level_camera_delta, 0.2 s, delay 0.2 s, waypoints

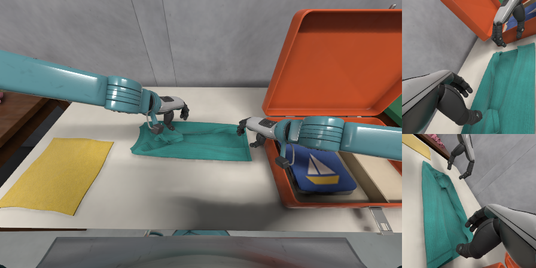R 168 410 273, -7 98 16, -60 -17 78, 42, tips 15 18 124, 22 76 125, 4 76 126. L -83 373 320, 3 100 8, -61 8 -79, 45, tips 15 -17 124, 21 -77 125, 4 -77 125. Base. Head 0 54. Camera 492, 0 81 58, 100 0 0

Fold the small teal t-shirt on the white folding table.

R498495486494468496505t500497500i499502500m500502500 L530494508496521503503t500502500i500498500m500498500 B500500500 E499500
